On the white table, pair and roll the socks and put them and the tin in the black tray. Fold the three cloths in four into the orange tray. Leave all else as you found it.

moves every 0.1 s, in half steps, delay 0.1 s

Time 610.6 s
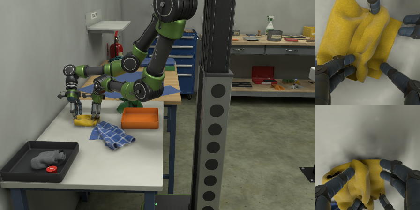C522 R389662624512599500502500600044t500469645i512530647m488530647e467589635 L413662623476597500468492595044t500531646i512470646m488470647e492597545

L500498506
hold
R502498500
hold
hold
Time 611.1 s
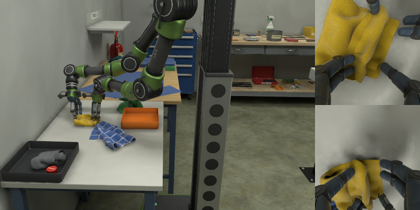C522 R389662625512599500502500600044t500469645i512530646m488530647e467589635 L412662624476597500468492595044t500531646i512470646m488470647e491597546

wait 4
L502498496
R502498496
hold
hold
hold
R502496500 L502496500
R502494500 L502494500
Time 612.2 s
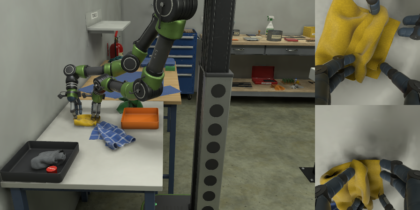C522 R389662625512599500502500600044t500469645i512530646m488530647e467589635 L412662624476597500468492595044t500531646i512470646m488470647e491597546

R502488500 L502488500
R502482498 L504482498
R500476498 L504476498
R500472498 L506472496
R500472498 L504472498
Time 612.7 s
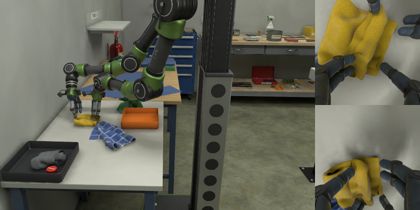C522 R389659625512599500502500600044t500469645i512530646m488530647e468589635 L413659624476597500468492595044t500531646i512470646m488470647e492597546

R500474498 L504476498
R500482498 L504482498
R500488498 L504488498
hold
hold
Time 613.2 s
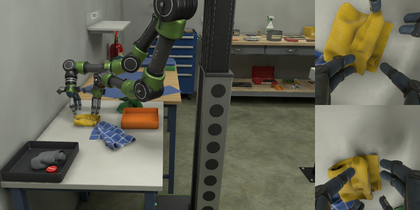C522 R388655625512599500502500600044t500469645i512530646m488530647e468589635 L413655624476597500468492595044t500531646i512470646m488470647e492597545

hold
Rt500504500i500496500m500496500 Lt500496500i500504500m500504500
R502498494t500505500i500495500m500495500 L502498494t500495500i500505500m500505500
R502496488t500505500m500495500 L502498488500502502500t500495500m500505500
R504496480t500505500i500495500m500495500 L502498480500504504500t500495500i500505500m500505500
R504496472t500505500i500495500m500495500 L502496472498506504500t500495500i500505500m500505500
R503496466t500505500i500495500m500495500 L501494466498506504500t500495500i500505500m500505500
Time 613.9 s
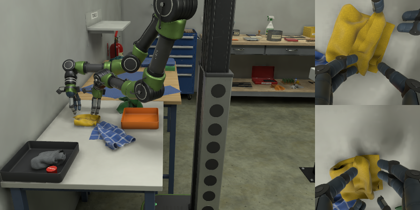C522 R388655624512599500502500600034t500474645i512525646m488525647e468589634 L413655623475597500469492595034t500526646i512475646m488475647e493598544

R503494464500502500500t500505500i500495500m500495500 L503496464498506504500t500495500i500505500m500505500
R503494464t500505500i500495500m500495500 L503496464498508506500t500495500i500505500m500505500
R505494464t500505500i500495500m500495500 L503496464498508506500t500495500i500505500m500505500
R503496464t500505500i500495500m500495500 L503496462498508504500t500495500i500505500m500505500
R503496464500502500500t500505500i500495500m500495500 L501494462498506504500t500495500i500505500m500505500
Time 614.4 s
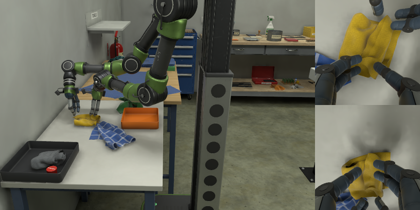C522 R389654616512599500503500600019t500482645i512518646m488517647e469590632 L413655616472596500475493596019t500519646i512482646m488482647e497600539

R503494462t500505500i500495500m500495500 L501496462498506504500t500495500i500505500m500505500
R503494462t500505500i500495500m500495500 L501496464498506506500t500495500i500505500m500505500
R503494464t500505500i500495500m500495500 L503496464498508506500t500495500i500505500m500505500
R503496464500502500500t500505500i500495500m500495500 L503496464498508506500t500495500i500505500m500505500
R503496466t500505500i500495500m500495500 L501496464498508504500t500495500i500505500m500505500
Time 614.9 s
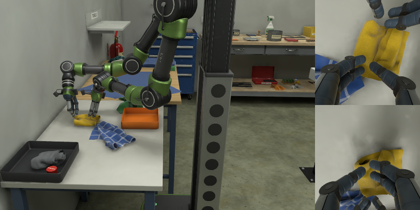C522 R389654608512599500504500600003t500490645i512510647m488510647e469590628 L413654607468595500481493598003t500510646i512490647m488490647e501602533

R505496468t500504500i500495500m500495500 L503498468498506504500t500495500i500505500m500506500
R504496472t500502499i500498499m500498499 L502496472498506504500t500497499i500503499m500503499
R504498480t500509496i500493497m500493497 L502498478t500490496i500508497m500508497
R502498488t500516492i500488494m500488494 Lt500484491i500512494m500513494
Rt500519489i500485493m500484492 Lt500483490i500514493m500514493
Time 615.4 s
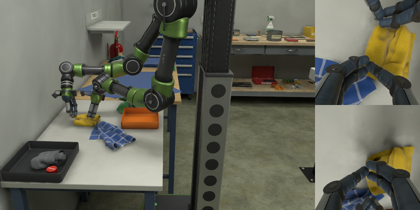C522 R389653603512599500505500600000t500495645i512505646m488505646e469590627 L413653601466594501485494599000t500505645i512495646m488495646e504603530

R502498498t500512494i500490496m500490496 L502498498t500491496i500508497m500508497
Rt500504498i500496498m500495498 Lt500498499i500502499m500502499
Rt500498501i500501501m500501501 Lt500501500i500499500m500499500
Lt500501500
hold
L502500500t500499500i500501500
R502500500502500502500m500499499
R502502502508500502500 L502502504498502502500m500501500
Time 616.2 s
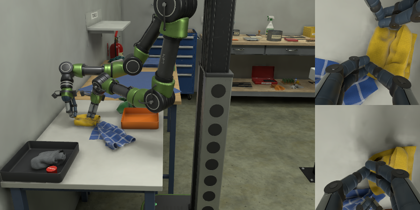C522 R389653602512599500505500600000t500496644i512505646m488504646e469590626 L413653601466594501485494599000t500504644i512495646m488496646e504603530

R504504504516500500500 L500504510494506504500
R504508508522498500500 L500508516492508506500
R506510512528498500500 L500512520490510506500
R506514512532498501500 L500516520488510508500i500502499m500502499
R506514512536498501500 L500516522488512508500
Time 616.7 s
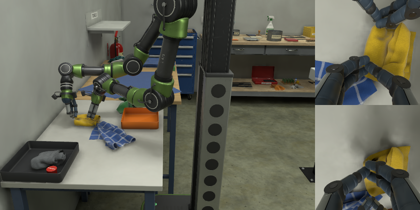C522 R390655604512599511504488599000t500496644i512505646m488504646e469590625 L413655603463593498489497599000t500504644i512495646m488495646e503602532

R506516514536496501500 L502516520490510506500t500498499
R504516512532496501500 L500516518492508506500t500498500
R504520510526498502500 L502520514494506504500
R504524508518498500500 L502524510
R504526508t500501500m500498500 L502524506498502502500i500501500
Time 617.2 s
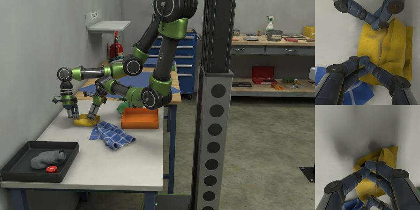C522 R390658607511593534502465594000t500496644i512505646m488504646e469590621 L413659607459591494496504600000t500504645i512496646m488496646e501601535

R502526506506500500500t500508496i500493497m500493497 L502522504t500499499
R502520504t500515492i500488494m500487494 L502516504t500498499i500502500
R502514502t500518489i500485492m500485492 L502510502t500492496i500508497m500507497
L502504502t500484491i500513494m500513494
Rt500515491i500487493 Lt500482489i500515492m500515492
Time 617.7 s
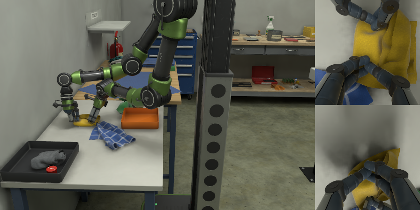C522 R391664608511591539502460592000t500499643i512502645m488502645e468589620 L413663608458590494497505600000t500503644i512496646m488496646e500601536

L502500500
Lm500514493
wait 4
R502500500
L502502500
R502502500
R502504502 L500504500
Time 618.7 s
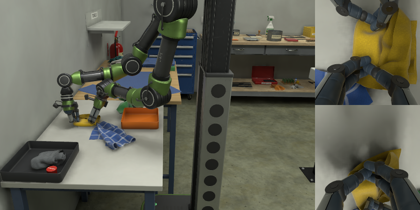C522 R391664608511591539502460592000t500499642i512502645m488502645e468589620 L413664608458590494497505600000t500500643i512498645m488498645e500601536

R502504502
R502504502 L502500498
R502504500
L502500498
R504502500
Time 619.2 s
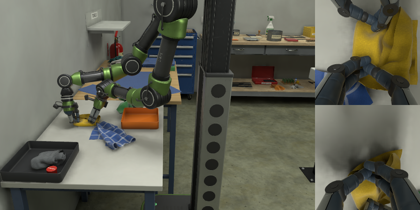C522 R391665609511591539502460592000t500499642i512502645m488502645e468589620 L413664608458590494497505600000t500500643i512498645m488498645e500601536

R502502502
hold
hold
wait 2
Rt500514492i500488494m500487494 L502500500t500485491
R502494500496498500500t500499501i500502501m500502501 L502500502t500501500i500498500m500498500
